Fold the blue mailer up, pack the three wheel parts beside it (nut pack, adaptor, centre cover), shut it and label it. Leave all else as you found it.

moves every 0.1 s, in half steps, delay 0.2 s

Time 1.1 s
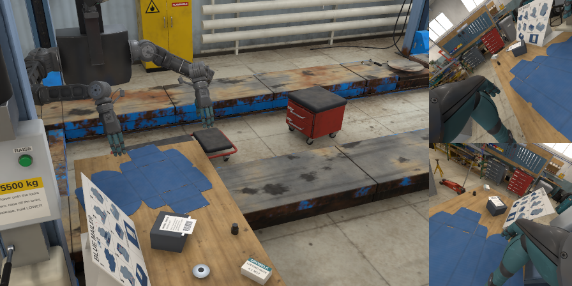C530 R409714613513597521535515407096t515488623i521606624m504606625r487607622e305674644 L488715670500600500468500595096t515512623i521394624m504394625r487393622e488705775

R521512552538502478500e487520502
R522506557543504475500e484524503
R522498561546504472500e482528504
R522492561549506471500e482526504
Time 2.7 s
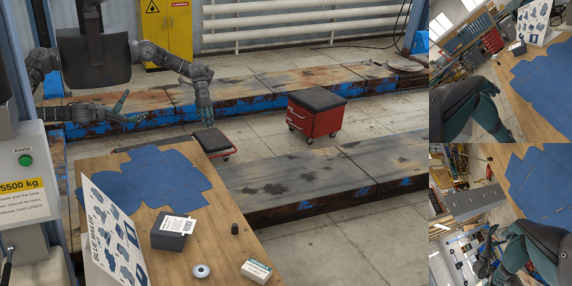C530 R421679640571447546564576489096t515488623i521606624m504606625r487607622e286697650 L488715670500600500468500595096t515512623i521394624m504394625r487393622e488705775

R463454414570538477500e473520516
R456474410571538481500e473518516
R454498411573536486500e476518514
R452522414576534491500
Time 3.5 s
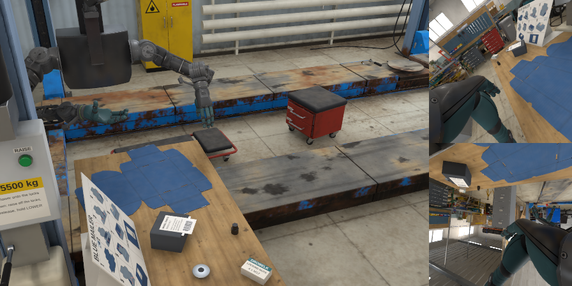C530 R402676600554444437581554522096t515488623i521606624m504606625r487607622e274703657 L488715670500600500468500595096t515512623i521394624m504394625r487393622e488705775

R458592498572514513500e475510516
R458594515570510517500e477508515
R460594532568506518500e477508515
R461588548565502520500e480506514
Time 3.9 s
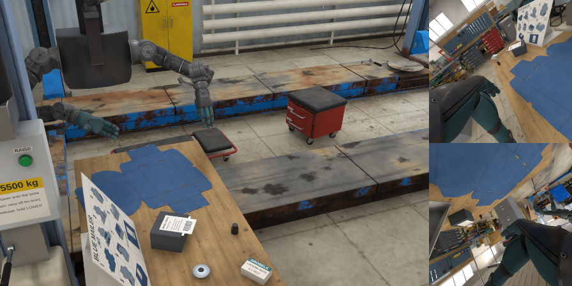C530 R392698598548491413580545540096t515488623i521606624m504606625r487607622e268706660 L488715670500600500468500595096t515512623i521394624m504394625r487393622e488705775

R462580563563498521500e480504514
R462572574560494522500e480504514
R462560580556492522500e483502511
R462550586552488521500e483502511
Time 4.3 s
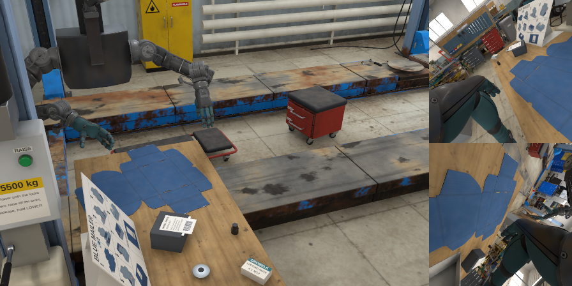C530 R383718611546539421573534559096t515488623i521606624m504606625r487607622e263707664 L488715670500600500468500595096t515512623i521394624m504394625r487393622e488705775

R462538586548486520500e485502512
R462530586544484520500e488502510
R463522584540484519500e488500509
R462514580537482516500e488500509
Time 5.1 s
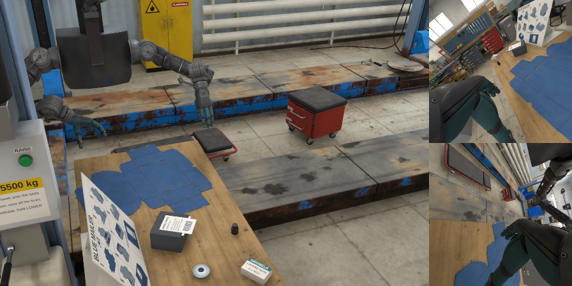C530 R366731650541587471550505587096t515488623i521606624m504606625r487607622e256708669 L488715670500600500468500595096t515512623i521394624m504394625r487393622e488705775

R473494544518488509500e494500504
R478494537514488507500
R483496528513490505500
R487496519509494503500
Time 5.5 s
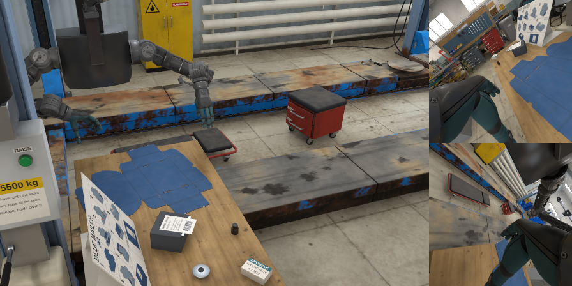C530 R360730660537592488541495591096t515488623i521606624m504606625r487607622e255707670 L488715670500600500468500595096t515512623i521394624m504394625r487393622e488705775

R491498512506496502500
R496498505
hold
R500500500
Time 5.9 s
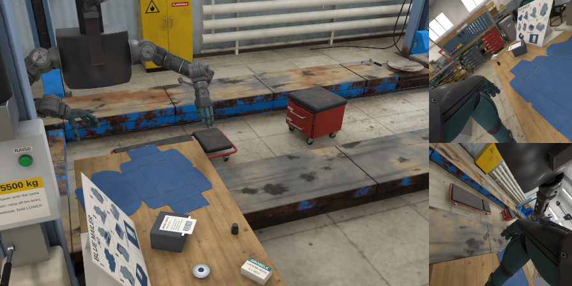C530 R358729664536593494538491592096t515488623i521606624m504606625r487607622e254707670 L488715670500600500468500595096t515512623i521394624m504394625r487393622e488705775

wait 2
B502500504
B508500514
B516500529
B525499544
B531498556
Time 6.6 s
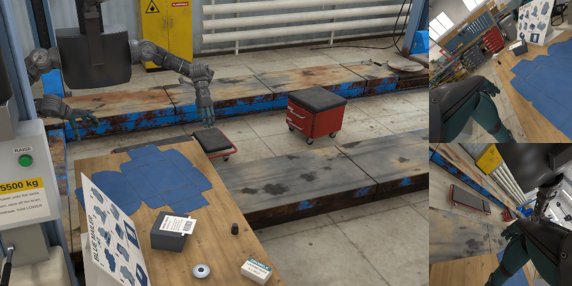C530 R361730662536593495535491593096t515488623i521606624m504606625r487607622e259707663 L491716672500600500465500594096t515512623i521394624m504394625r487393622e488705778

B536498564
B538496569
B537493570
B534491568
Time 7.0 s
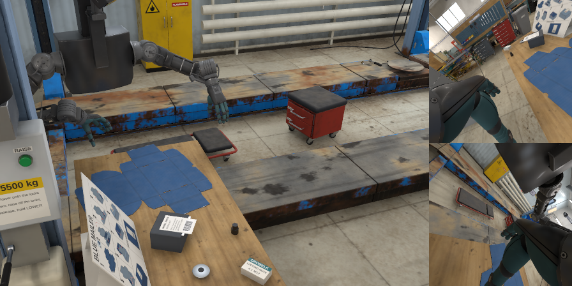C530 R382729651536593501518492598096t515488623i521606624m504606625r487607622e282707632 L508715683500600500449500586096t515512623i521394624m504394625r487393622e486705788

B530491561
B525492551
B518493538
B510495524
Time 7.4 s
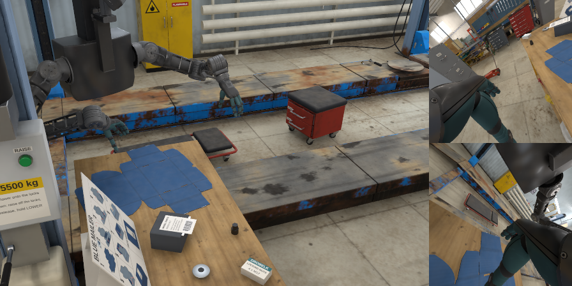C530 R404729643535593508498492600096t515488623i521606624m504606625r487607622e308707606 L521715699500600499434500575096t515512623i521394624m504394625r487393622e479705797

hold
hold
hold
hold
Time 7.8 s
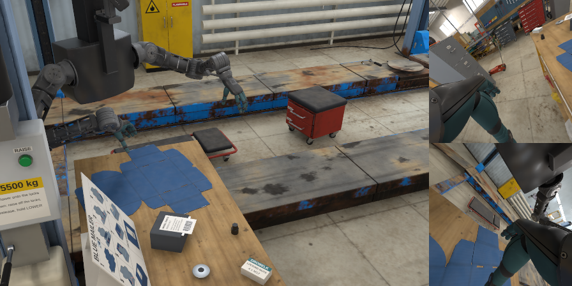C530 R410729641534593511492492599096t515488623i521606624m504606625r487607622e314707601 L523715705500600500429500571096t515512623i521394624m504394625r487393622e476705799

hold
hold
hold
R491512490498502499500 L473512469499510496500
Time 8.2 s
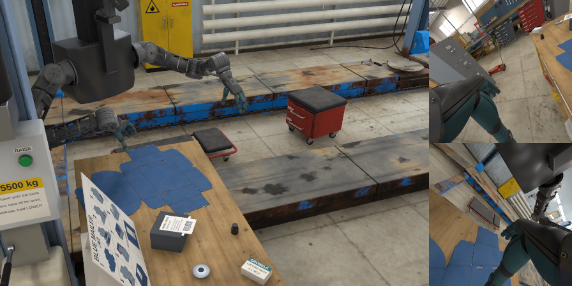C530 R410729641535593510493492599096t515488623i521606624m504606625r487607622e314707601 L523715705500600500429500571096t515512623i521394624m504394625r487393622e476705799

R480526480496504501500 L447524436498520493500
R473532475 L435530421499524491500
R475530476496502501500 L437528422499524491500
R476530478496504501500 L438526424496522492500
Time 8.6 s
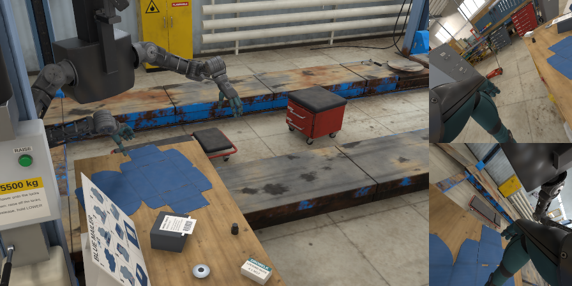C530 R406734638535593508494493600096t515488623i521606624m504606625r487607622e308706602 L514720694505600499438504579096t515512623i521394624m504394625r487393622e477708794

R476530478496504501500 L438528424496522492500
R475532476496504499500 L437530422496522492500
R475530476496504499500 L440528420498522495500
R477530477496504501500 L439526422498522495500
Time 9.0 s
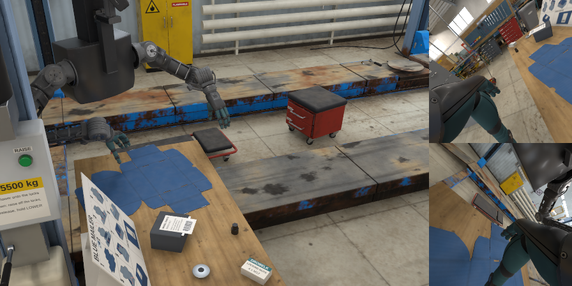C530 R401741633535594504497497600096t515488623i521606624m504606625r487607622e301703603 L501725677510599496453509588096t515512623i521394624m504394625r487393622e478715783

R477530477496504501500 L439526422498522493500
R476530478 L437526422501522492500
R475528480496502499500 L438526420501520492500
R486516486 L440526420499520491500
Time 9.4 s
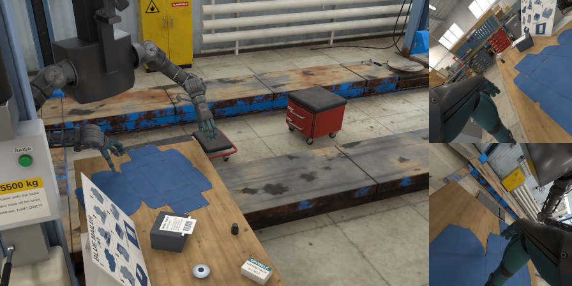C530 R395747628535594501499499600096t515488623i521606624m504606625r487607622e294700604 L488731659515599494468511594096t515512623i521394624m504394625r487393622e476721769

R495506496 L440526420498520493500
L440524420499522491500
L440524419499520491500
L438524418501520492500
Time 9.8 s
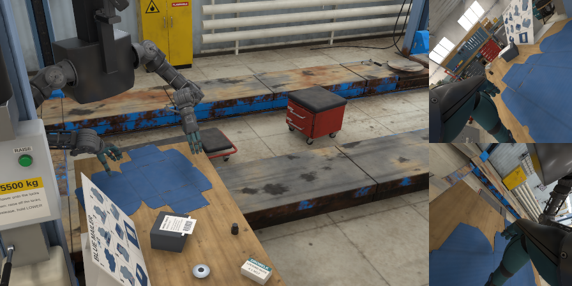C530 R394750626536593499500501600096t515488623i521606624m504606625r487607622e292698605 L475737642520598491484512598096t515512623i521394624m504394625r487393622e473725753

L438524418501520492500
L438524418501520492500
L438524418501520492500
L438522418501520492500
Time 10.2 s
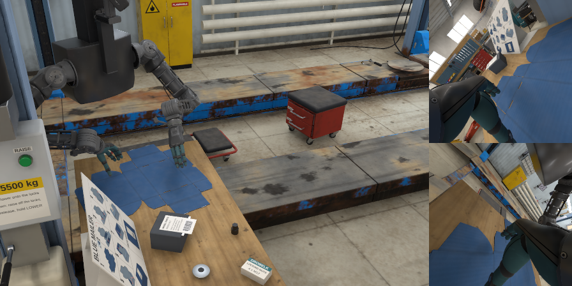C530 R394749626536593499500501600096t515488623i521606624m504606625r487607622e292698605 L462742623524596489500512599096t515512623i521394624m504394625r487393622e468726737

L438522418501520492500
L439522416501520492500
L439522416501520492500
L439522416499518491500
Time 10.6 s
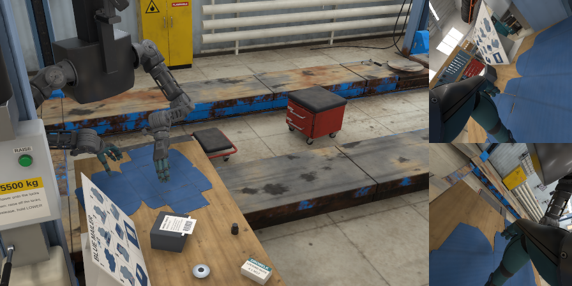C530 R394749626536593499500501600096t515488623i521606624m504606625r487607622e292698605 L448747605529595486515509598096t515512623i521394624m504394625r487393622e461724720

L443522424499516491500e465468434
L464514453498510495500e485474460
L490504486498504499500
L501502503
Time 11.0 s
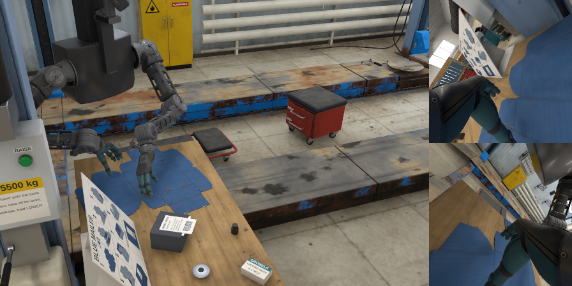C530 R393749626535593499500501600096t515488623i521606624m504606625r487607622e292698605 L437751589533593483527508596096t515512623i521394624m504394625r487393622e454718707

L501500503
R499504497 L501502498500500500500
R498522499498502499500 L501518498504502495500e505488493
R499540502497504497500 L503536499510506489500e508476484
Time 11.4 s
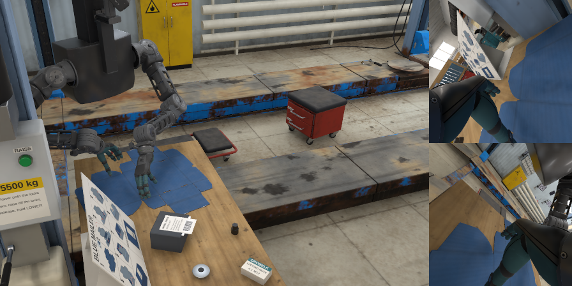C530 R394750626536593499500501600096t515488623i521606624m504606625r487607622e292698605 L437751589532593483528508596096t515512623i521394624m504394625r487393622e454718707

R497550501495502496500 L503544497513508488500e508470479
R496548501495502496500 L501540496511508487500e504472478
R498528499497502497500 L501524498507504492500
R500510500
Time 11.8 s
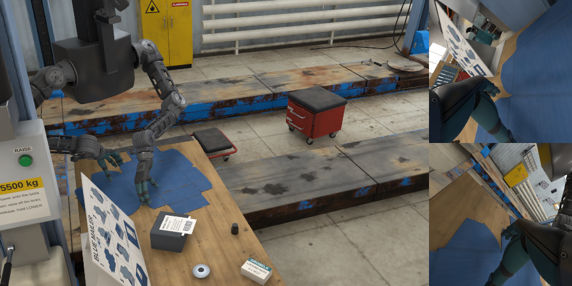C530 R393759626538592496502504600096t515488623i521606624m504606625r487607622e291700606 L438759589540591488533498594096t515512623i521394624m504394625r487393622e455712703

hold
hold
hold
R500502500 Li502501500
R500506500
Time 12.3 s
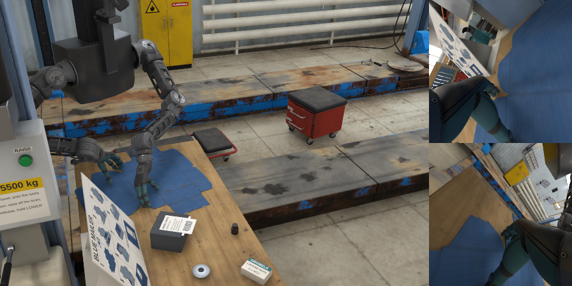C530 R393761626538592495503504600096t515488623i521606624m504606625r487607622e290700607 L437760589541591488533497594096t515512623i520394624m504394625r487393622e455711702

hold
R499504502 Li502501501
Li502502501
Li502501501
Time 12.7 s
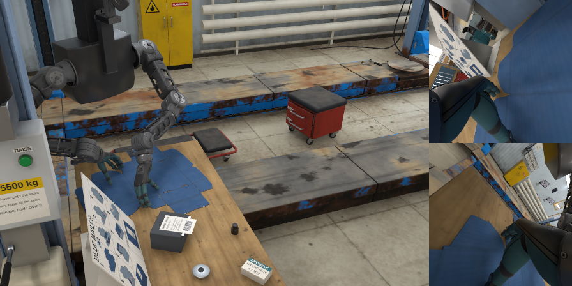C530 R393761626538592496503504600096t515488623i520606624m504606625r487607622e290701607 L437760588541591488533497594096t515512623i520394624m504394625r487393622e455711702

R503504499 L501506504
R515502488496502499500i501499500 L497504520e518496509
R527500478495504496500 L494502538504502501500e536492519
R518500485495504496500 L504500546506500500500i502503501e537496528
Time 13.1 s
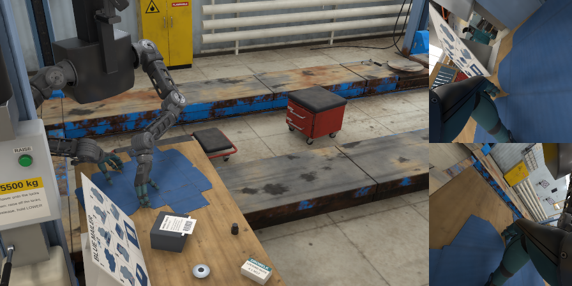C530 R394761624539592495503504600096t515488623i521608623m504607625r487607622e291701607 L437760590541591488533497594096t515512623i521393624m504394625r487393622e457711703

R503502499497504497500i501497501 L514500548i502503501e532502529
R486502508496504499500 L524500551506498500500
R480502514 L535500555509498499500i501504501
R482502515497502501500 L539502557508498501500
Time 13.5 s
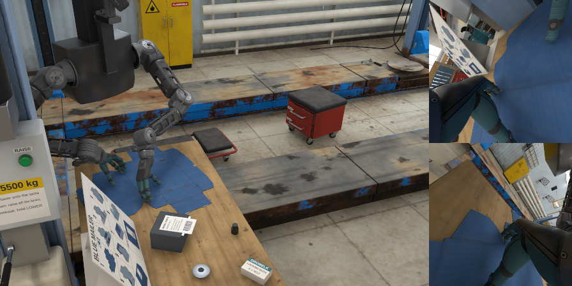C530 R396761623541591493506506600096t515488623i521607624m504607625r487607622e291701607 L440759600540591491533495594096t515512623i522392623m504393625r487393622e465711710

R485502512i502498501 L533502557i500506502
R486504508 L532504559504498499500e526512550
R489504507497500501500 L533504557504498499500i500506502e525512549
R492504505 L531502556506500500500i501507502
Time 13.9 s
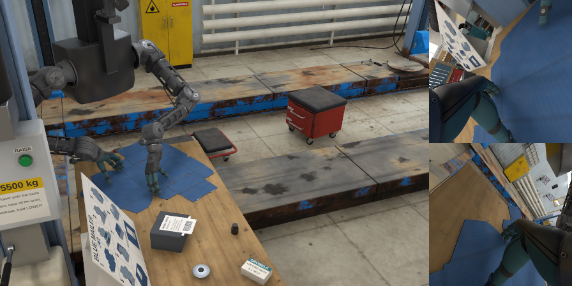C530 R393761625540591492507506600096t515488623i520605624m504606625r487607622e288698607 L447759612540591494532492595096t515512623i521393623m504393625r487393622e472713720

R493504506i502498500 L530502558507500498500i501508502
R496502505497500501500i503497500 L530502558507498498500i501508502
R497502503497502503500i503497501 L527502559509498499500i501509503
R500502500495502502500i503496501 L530502558509498499500i501510503
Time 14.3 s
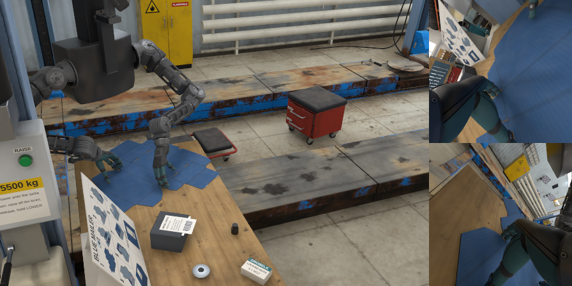C530 R392760626540591491507507600096t515488623i520604624m504606625r487607622e287697607 L454758623541591496531490594096t515512623i521397624m504393625r487393622e478713731

R503502499496502501500i503495502 L531504556509498499500i501511503
R507504498496502501500i502493502 L530504558509500499500i501507501
R512504496494504500500i501491503 L532504559
R517504495494504500500i500488503 L534506559507500498500
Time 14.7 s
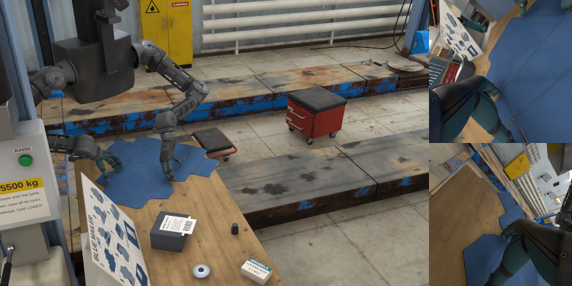C530 R392760626539591489509508599096t515488623i522605624m504606625r487607622e287697607 L459758635541591500531486594096t515512623i521402626m504393625r487393622e482712741

R519504494494504500500i500488503 L534504559509500499500i501507502
R523504489494504500500i500489502 L534504559509498499500
R528506489494506500500i500490502 L534504557507498498500i501509502
R532506488494506500500i499491502 L534506557508498496500i501505501e514478548
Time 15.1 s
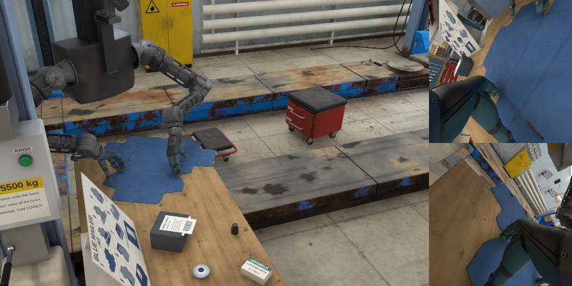C530 R396759625539591487511510599096t515488623i522600626m504606625r487607622e290700607 L466757647541591503531483594096t515512623i521402626m504393625r487393622e486709753

R534506489i500493502 L534506557
R539508487494506498500i500494501 L536506558505498498500i501503500
R543508486494508498500 L536506558507498498500i501503501
R549506484494508500500i500496500 L537504556508500496500i501504501
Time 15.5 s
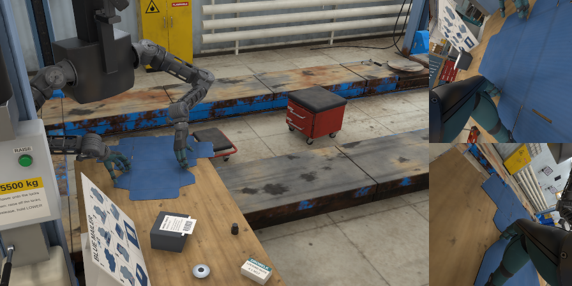C530 R403759622539591484514511598096t515488623i521596627m504606625r487607622e296705606 L473757658542591505530481594096t515512623i521402626m504393625r487393622e488705764

R555506484494506500500i500496501 L538504554506500496500i501506501
R559506483494506500500i500495501 L538504552506500496500i502505501
R559506485493508502500 L537504550505498493500
R559506485493508502500i501498500 L534506547
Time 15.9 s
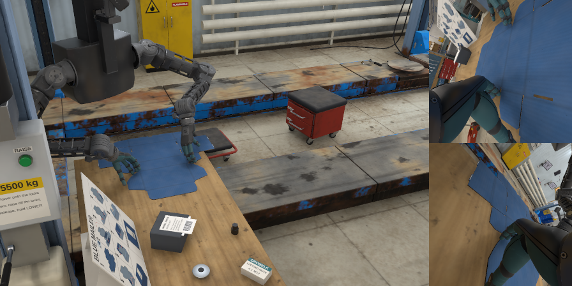C530 R414759619539590481518512598096t515488623i520595627m504606625r487607622e306711606 L481757669544590507529479593096t515512623i520402626m504393625r487393622e489700775

R559506485494508500500i501500500 L533506544503498497500
R561506486494508500500i501502500 L534506540505498498500
R560506488494506500500 L531506537i501505501
R560506488494506500500i501501500 L532506535
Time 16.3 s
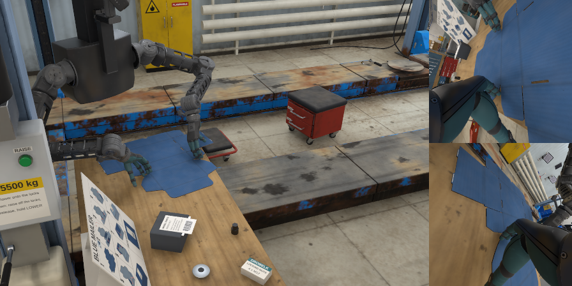C530 R427759616538590477523515596096t515488623i521595627m504606625r487607622e318716606 L487757678546588507528478593096t515512623i521401626m504393625r487393622e489695784

R559506490492508497500 L530506534
R558506492492508497500i501500500 L531506533i501506501
R558506492492508499500 L530506530i501506502
R560506492494506500500i501500500 L530508528i501506502
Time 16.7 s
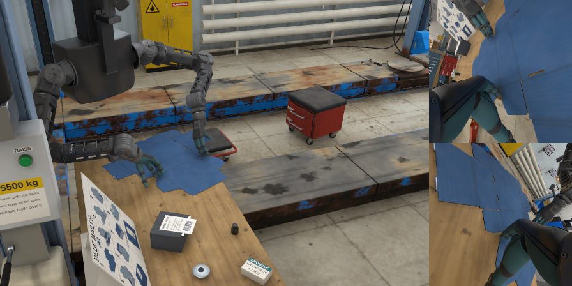C530 R439758613538588473528517595096t515488623i521597626m504606625r487607622e330718606 L493757684546588508528477593096t515512623i521402626m504393625r487393622e488691790

R560506492494506498500i501500500 L529508526i501504501
R560506492494506498500i501501500 L529510526i502503500
R558506492492504497500 L526508522i501495498
R560506494492504497500 L525506520i501490497
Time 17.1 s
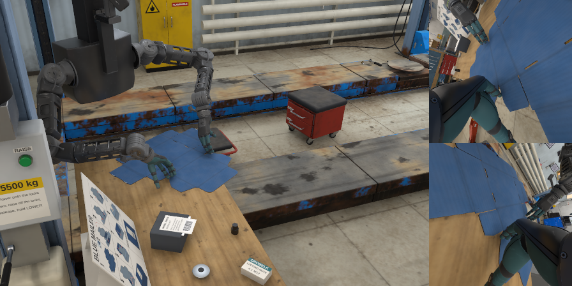C530 R452758611538587469531519593096t515488623i521598626m504606625r487607622e342718608 L499758689546588508528477593096t515512623i521408628m504394625r487393622e487688795

R562506495494506498500i501500499 L524504517i500487496
R561506497494504498500i501501499 L524502517i500488497
R561506497494504500500i501503499 L526502516501500498500i499491497
R561506497494504500500 L524502515m501499500
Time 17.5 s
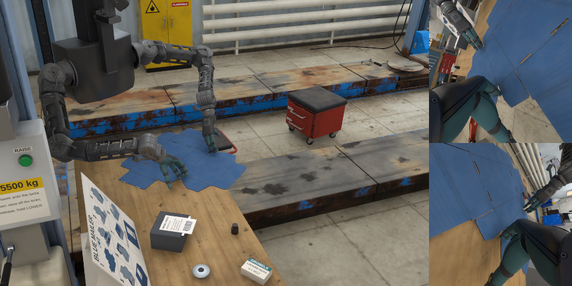C530 R465758610539586466534521592096t515488623i521598626m504606625r487607622e353717610 L504758693546588509527476593096t515512623i522400626m504394625r487393622e486685797

R558506498496504499500i500502500 L520500514i499495498
R537506499i500501500 L514500509
Ri500499500 Li500493498m501498500
Ri501500500
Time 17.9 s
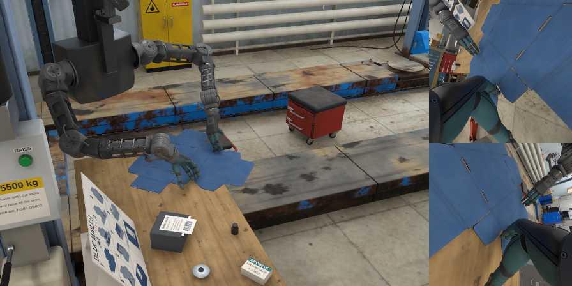C530 R477758609539585464536522591096t515488623i520599626m504606625r487607622e364714613 L509758696547588509527476593096t515512623i521398625m504394625r487393622e485684799

L499502497i500493497
hold
Li499494498m502499500
Ri501500500 Li499495498
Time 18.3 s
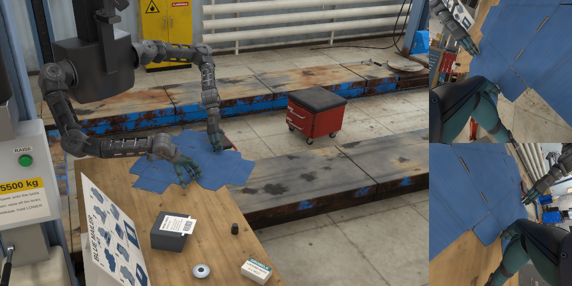C530 R477758609539585464536522591096t515488623i520598626m504606625r487607622e364714614 L509758696547588509527476593096t515512623i522395624m503394625r487393622e485684799

hold
Li499494498e496516501
Li498496498e490528503
Ri502500500 Li498497499e490528503
Li498497499e490526503
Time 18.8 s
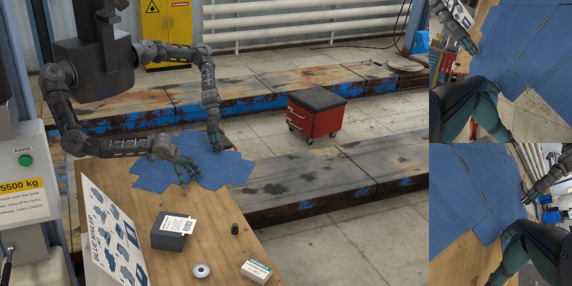C530 R477758609539585464536522591096t515488623i520598626m504606625r487607622e364714614 L509758696547588509527476593096t515512623i522393623m504393625r487393622e484687800

L498502499e489530502
R498506499 Li498498499e485538501
Li498499499m502500501e483540500
Ri501499500 Le483540500
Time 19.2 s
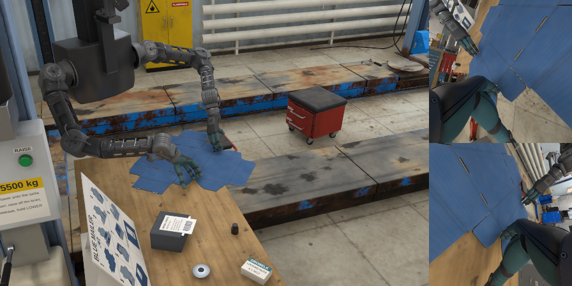C530 R477758609539585464536522591096t515488623i521598626m504606625r487607622e364714614 L509758696547588509527476593096t515512623i521393624m504393625r487393622e481693800

L498502499i499500499e479544499
Li499501500e476550496
Ri501498501 L498504499502500501500i499503501e472554494
Lm501499499e481538495
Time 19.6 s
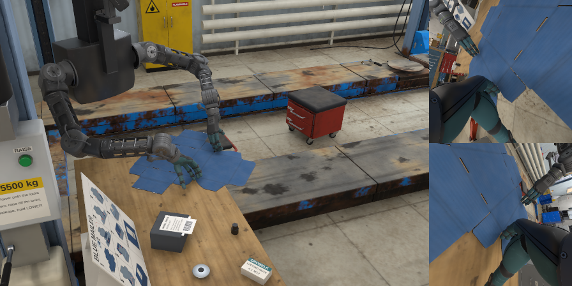C530 R477758609539585464536522591096t515488623i521598626m504606625r487607622e364714614 L509758696547588508527476593096t515512623i520394623m504394626r487393622e477702801

Ri501497501
Ri502496501 Li501500501
Ri502497501 Li501498500
hold
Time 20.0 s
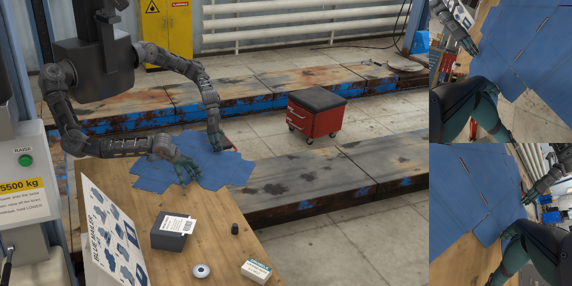C530 R477758609539585464536522591096t515488623i521598626m504606625r487607622e364714614 L509758696547588509527476593096t515512623i520396624m504394625r487393622e475706800

R497504497 L497500501m501499500
R497482497i501499500 L507488511
R496456499t500501500i501498500m500498500r500499500 L517474523
R498454506i500505499 L525476530499494508500
